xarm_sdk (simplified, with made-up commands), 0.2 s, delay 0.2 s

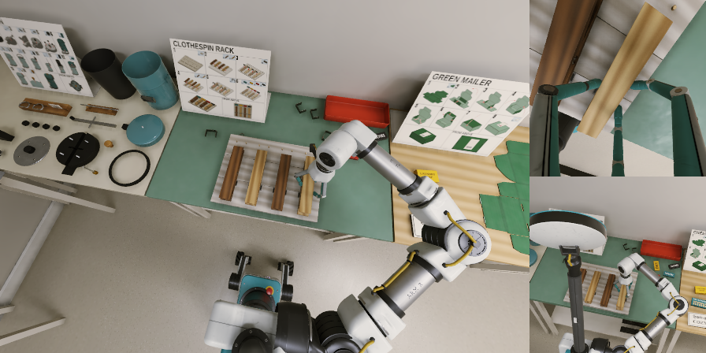R 558 -128 886, 0 0 -100, -1 -100 0, 52, tips 0 -38 200, 26 16 199, -25 16 199. Base. Camera 281 4 1634, 35 7 -93, 18 -98 0
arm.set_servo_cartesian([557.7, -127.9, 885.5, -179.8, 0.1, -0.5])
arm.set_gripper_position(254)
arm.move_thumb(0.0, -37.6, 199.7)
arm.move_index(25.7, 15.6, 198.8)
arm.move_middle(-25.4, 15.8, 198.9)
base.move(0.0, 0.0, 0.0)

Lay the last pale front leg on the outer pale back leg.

arm.set_servo_cartesian([554.4, -127.1, 878.8, -178.6, -0.2, -1.0])
arm.set_gripper_position(179)
arm.move_thumb(0.0, -27.9, 198.1)
arm.move_index(23.6, 9.8, 197.8)
arm.move_middle(-23.3, 8.4, 197.9)
base.move(0.0, -0.1, 0.0)
